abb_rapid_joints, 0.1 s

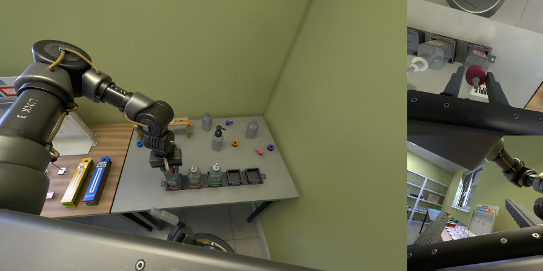R joints -20 3 -49 111 -36 18 -41, 155 172 264, 14 85 50, 78 -41 47, 110. L joints 96 24 -123 126 -62 -12 -160, 393 190 137, 0 0 -100, -24 97 0, 41. Torso joints 808. Base. Head 9 51. Camera 126 12 719, 63 10 -77, 15 -99 0
T_ROB_R: MoveAbsJ [-19.8,2.9,-49.3,111.2,-36.4,18.0,-41.0], vmax, fine, tool0;
T_ROB_R: g_MoveTo 110.0;
T_ROB_L: MoveAbsJ [96.1,24.5,-122.5,125.7,-61.8,-12.3,-159.7], vmax, fine, tool0;
T_ROB_L: g_MoveTo 41.4;
Set_torso [808.1];
Set_base [0.0,0.0,0.0];
Set_head [8.8,50.5];

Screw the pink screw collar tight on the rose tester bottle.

T_ROB_R: MoveAbsJ [-19.8,2.9,-49.3,111.0,-36.5,18.2,-41.1], vmax, fine, tool0;
T_ROB_L: MoveAbsJ [96.1,24.4,-122.9,125.6,-61.5,-12.5,-142.9], vmax, fine, tool0;
Set_torso [809.3];
